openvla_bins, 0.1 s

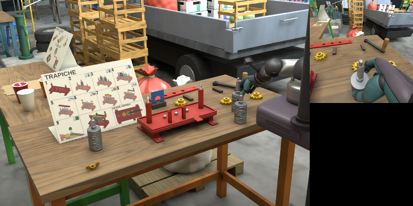R 392 -36 1721, -50 79 35, 6 -38 92, 49, tips 15 15 124, 24 79 126, 6 80 125, -10 40 65, -22 39 59. Base. Camera 707, -5 -93 -37

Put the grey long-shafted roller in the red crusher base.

128 128 128 128 128 128 83 129 137 123 128 124 126 128 123 126 128 128 128 128 128 128 128 128 128
